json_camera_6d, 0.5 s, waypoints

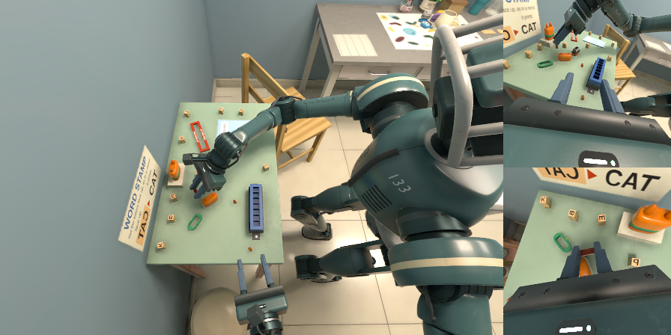R -178 75 726, -55 64 53, -48 -77 42, 25. L 1 241 574, -21 -67 71, 98 -18 12, 49. Base. Camera 744, 3 -50 -86
{"right": {"position": [-0.178, 0.075, 0.726], "rotation": [-0.681, 0.021, -0.732, -0.479, -0.769, 0.424], "gripper": 0.025}, "left": {"position": [0.001, 0.241, 0.574], "rotation": [-0.042, -0.718, -0.694, 0.977, -0.176, 0.123], "gripper": 0.049}, "base": [0.000, 0.000, 0.000]}

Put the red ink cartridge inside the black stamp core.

{"right": {"position": [-0.153, 0.064, 0.724], "rotation": [-0.782, -0.288, -0.553, -0.034, -0.866, 0.498], "gripper": 0.000}, "left": {"position": [0.001, 0.241, 0.573], "rotation": [-0.042, -0.719, -0.694, 0.977, -0.176, 0.123], "gripper": 0.049}, "base": [0.000, 0.000, 0.000]}
